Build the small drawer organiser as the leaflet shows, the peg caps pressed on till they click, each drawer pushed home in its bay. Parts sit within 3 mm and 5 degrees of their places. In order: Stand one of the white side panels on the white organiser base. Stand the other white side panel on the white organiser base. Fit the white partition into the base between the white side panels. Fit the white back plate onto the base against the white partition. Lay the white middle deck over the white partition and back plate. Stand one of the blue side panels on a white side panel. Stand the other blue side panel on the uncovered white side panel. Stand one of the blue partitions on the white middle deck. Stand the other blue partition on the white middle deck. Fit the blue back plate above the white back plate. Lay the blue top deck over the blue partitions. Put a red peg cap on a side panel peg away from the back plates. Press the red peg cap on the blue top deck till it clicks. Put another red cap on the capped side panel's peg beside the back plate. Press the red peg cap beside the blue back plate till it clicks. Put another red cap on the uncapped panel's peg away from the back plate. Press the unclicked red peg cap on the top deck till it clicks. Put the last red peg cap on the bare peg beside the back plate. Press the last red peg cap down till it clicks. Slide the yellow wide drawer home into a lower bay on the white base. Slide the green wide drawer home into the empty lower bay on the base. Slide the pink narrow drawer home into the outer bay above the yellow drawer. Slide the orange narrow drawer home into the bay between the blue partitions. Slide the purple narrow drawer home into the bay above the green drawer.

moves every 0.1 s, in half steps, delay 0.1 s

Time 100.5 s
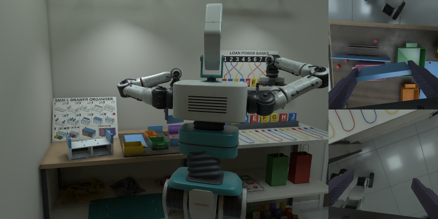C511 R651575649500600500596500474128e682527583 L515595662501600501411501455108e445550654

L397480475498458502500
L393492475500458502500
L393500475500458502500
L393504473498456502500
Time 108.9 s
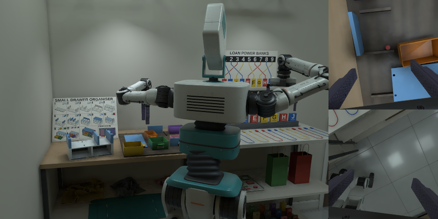C511 R661575634500600500592500461128e683526565 L471616727501600500527500404097e447563658

L551518566500502500460
L551520566502502502460
L546520561502500502460
L531522544502500500462
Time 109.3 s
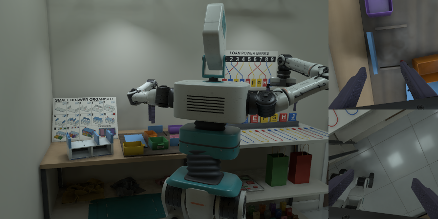C511 R661575634500600500592500461128e683526565 L481620740500600499526499404053e464564670

L516524522
L503516507
hold
hold
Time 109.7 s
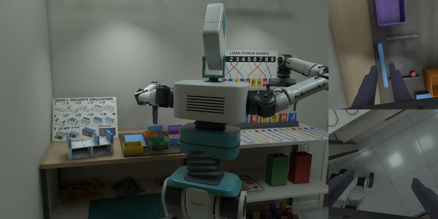C511 R661575634500600500592500461128e683526565 L484623744500600499526499404026e467565672

hold
L502512500
L502524500
L500532500
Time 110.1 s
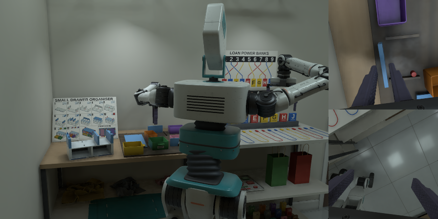C511 R661575634500600500592500461128e683526565 L485625744500600500526500404026e467566672

L500536500
L500534500
L500528500
L500516500
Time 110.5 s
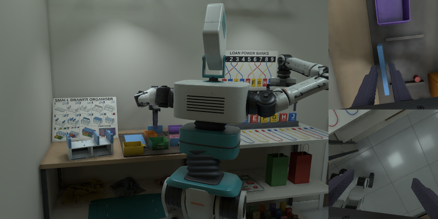C511 R661575634500600500592500461128e683526565 L485632744500600500526500404026e468569671

hold
hold
L500498500500500500474
hold
L500500500
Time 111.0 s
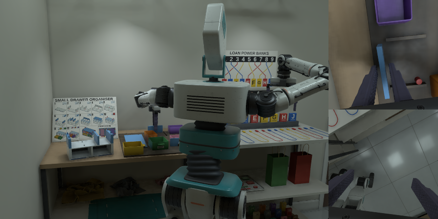C511 R661575634500600500592500461128e683526565 L485633744501600500526500404024e468569671

hold
L500498500
L500486500
L498472498500498500500
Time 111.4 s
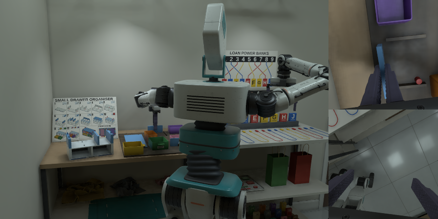C511 R661575634500600500592500461128e683526565 L485633744500600500526500404009e468568671

L490462490500494500500
L478458479500488500500
L460466460500476500500
L444476445500466500500
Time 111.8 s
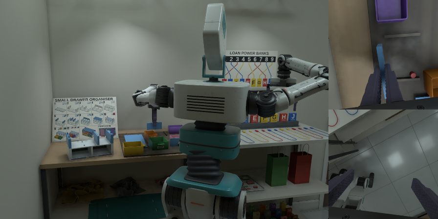C511 R661575634500600500592500461128e683526565 L481625741500600500533500406009e460566668

L441482442498464500500
L448486448498468500500
L467502464498478500500
L483514482498490500500
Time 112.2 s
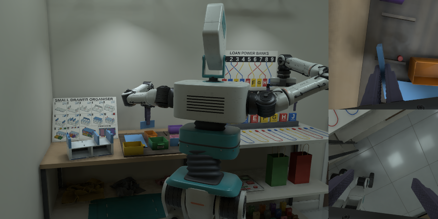C511 R661575634500600500592500461128e683526565 L469621730500600501555501417009e447564658

L493512494
hold
hold
hold
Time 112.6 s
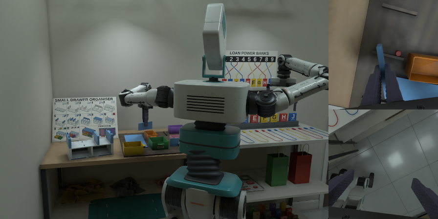C511 R661575634500600500592500461128e683526565 L468624728500600500557500418009e446565657

B500500504
B500500517
B500500534
R498500502 L496500499500498498500 B500500549
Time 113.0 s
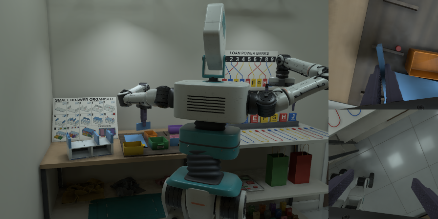C511 R659575638500600500593500464128e683526567 L463623725500600500560500420009e445565655

B500500559
R498500502 L498500498 B500500565
B500500565
L500500500 B500500559
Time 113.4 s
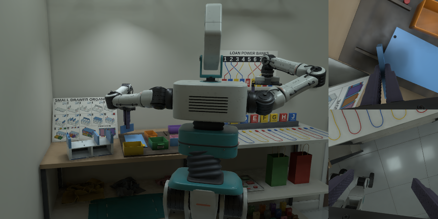C511 R644575656500600500598500481128e681526590 L435623706501600500574499433009e431564635

B500500548
B500500534
R502500498 B500500517
L503500503
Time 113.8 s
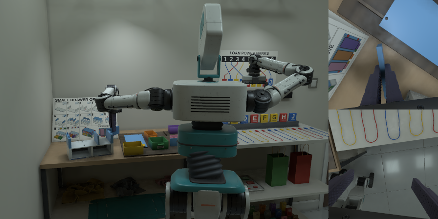C511 R631575668500600500600500494128e676526610 L418624690501600500582499443009e422564616

R504500499
L502500502500500502500
hold
hold
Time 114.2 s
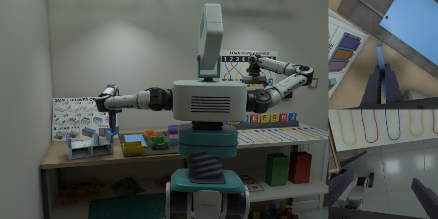C511 R632575668500600500600500494128e676527610 L418624691500600500582500443009e422565616

hold
L497482497500498500500
L490464492500494500500
L469460473500484500500
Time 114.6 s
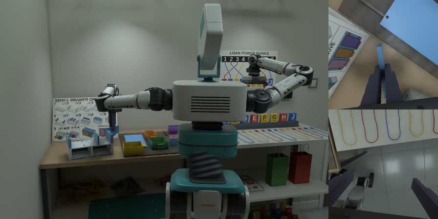C511 R632575668500600500600500494128e676527610 L417621690500600500583500444009e422564616

L447468454500472500500
L430480438500464500500
L424488426498458500500
L426492418498456500500
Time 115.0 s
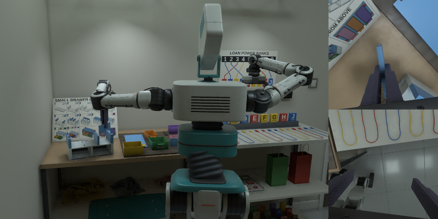C511 R632575668500600500600500494128e676527610 L403615677500600500595500468009e417559604

L433492414500454500500
L445492404500454500500
L459492399500454500500
L474492394500454500500
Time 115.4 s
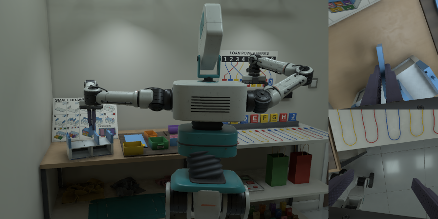C511 R632575668500600500600500494128e676527610 L391613659500600500600500498009e414553591

L485494390498456500500e511448404
L493494392498458500500
L495498401498460500500
L497506428500472500500
